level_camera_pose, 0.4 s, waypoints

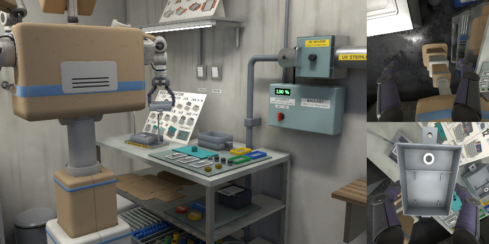R -116 228 1805, 1 99 14, 100 0 -3, 103, tips 0 -61 147, 0 59 147. L -721 60 1520, 0 100 1, 82 0 58, 126, tips 0 75 146, 0 -74 147. Base. Camera 458, 0 18 98, 100 1 0
R471557701501599514600500497103t500500500i500500500 L320515630500600501582500558126t500500500i500500500 B500500500

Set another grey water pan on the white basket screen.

R457556710493599512587500549089t500534499i500448493 L320515630500600500582500558126
